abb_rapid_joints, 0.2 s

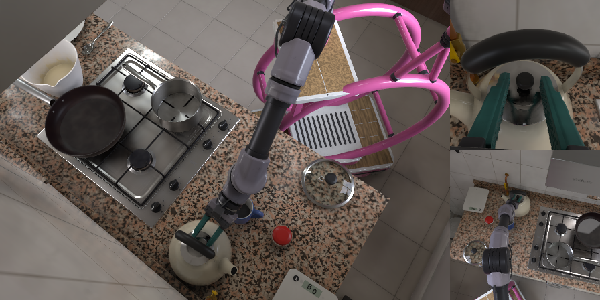R joints -65 53 -8 77 -105 15 -65, 719 639 158, 64 53 -56, 64 -77 0, 36. Camera 644 784 1148, -4 -39 -92, -99 15 -2
MoveAbsJ [-65.1,53.1,-8.2,76.7,-105.4,15.1,-65.1], vmax, fine, tool0;
g_MoveTo 36.4;

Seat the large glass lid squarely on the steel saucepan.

MoveAbsJ [-65.5,48.7,-6.8,83.7,-113.9,17.7,-58.1], vmax, fine, tool0;
